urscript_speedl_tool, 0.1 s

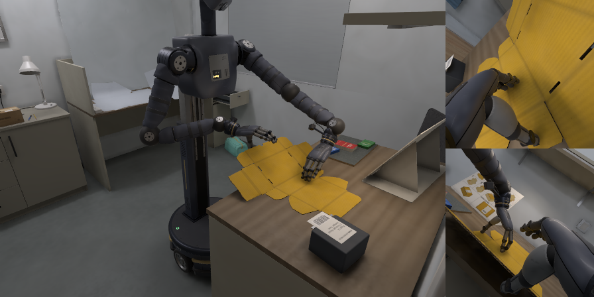R 178 505 1083, 60 76 -25, 70 -65 -30, 96, tips 15 -9 123, 21 106 124, 4 106 125, -13 107 122, -28 104 102. L 385 607 1019, -1 100 -3, 78 3 63, 96, tips 16 10 123, 21 -106 124, 4 -107 125, -13 -107 122, -28 -104 102. Base. Camera 1442, 0 43 90, 100 1 0

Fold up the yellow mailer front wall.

speedl(in_tool([0.012, -0.146, 0.081, -0.30, -0.20, 0.12]), a=5) # right
rq_move(0) # right
set_thumb([0.001, -0.026, -0.006]) # right
set_index([0.000, 0.000, 0.000]) # right
set_middle([0.000, 0.000, 0.000]) # right
set_ring([0.000, 0.000, 0.000]) # right
set_little([0.000, 0.000, 0.000]) # right
speedl(in_tool([0.001, 0.000, -0.120, 0.00, 0.00, 0.00]), a=5) # left
rq_move(0) # left
set_thumb([0.000, 0.000, 0.000]) # left
set_index([0.000, 0.000, 0.000]) # left
set_middle([0.000, 0.000, 0.000]) # left
set_ring([0.000, 0.000, 0.000]) # left
set_little([0.000, 0.000, 0.000]) # left
set_base([0.000, 0.000, 0.00])
